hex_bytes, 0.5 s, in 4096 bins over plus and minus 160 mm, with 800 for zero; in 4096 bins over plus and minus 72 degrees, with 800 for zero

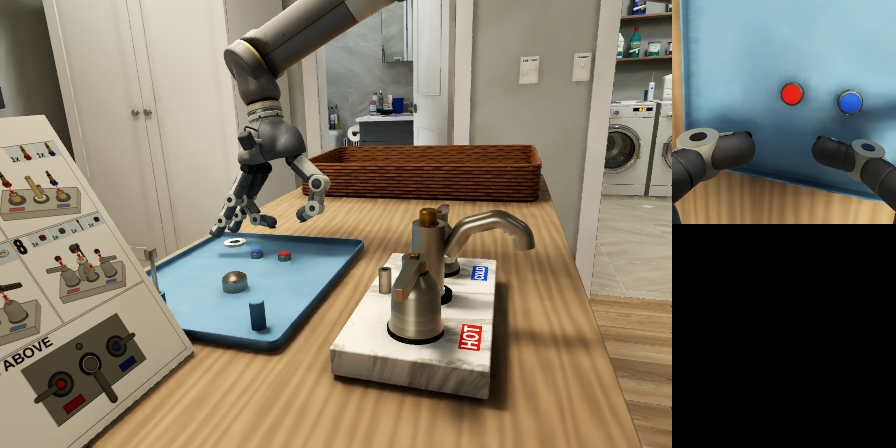R -94 218 773, 15 96 -23, -94 21 28, 40, tips 0 -33 158, 30 122 159, 0 31 160, -30 124 157. Base. Camera 1117, -1 28 96, 100 5 0

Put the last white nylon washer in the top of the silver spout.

7DD82F8F7800800800BD8800800800800800800800800800800800800800800800
